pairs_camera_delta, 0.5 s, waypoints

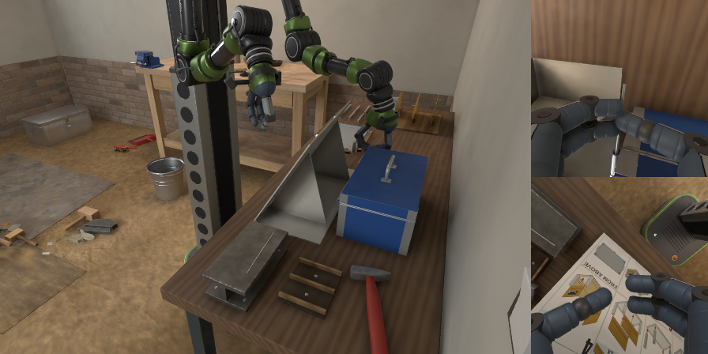R -10 -122 801, -1 86 51, -34 -48 81, 13, tips 0 -16 130, 12 14 131, -12 14 130. L 331 -86 1054, -21 78 59, 86 44 -27, 0, tips 0 5 127, 12 -5 131, -12 -5 130. Base. Camera 551, -2 -87 -50

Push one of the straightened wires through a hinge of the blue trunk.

R: position x=+0 y=+0 z=+0 grip=+1 thumb thumb_x=+0 thumb_y=+0 thumb_z=+0 index index_x=+0 index_y=+0 index_z=+0 middle middle_x=+0 middle_y=-1 middle_z=+1 | L: position x=-9 y=+8 z=-15 rotation rx=+0.0 ry=+0.0 rz=-0.1 thumb thumb_x=+0 thumb_y=-13 thumb_z=-11 index index_x=+0 index_y=+10 index_z=-6 middle middle_x=+0 middle_y=+10 middle_z=-6 | base forward=+0 left=+0 turn_left=+0.0
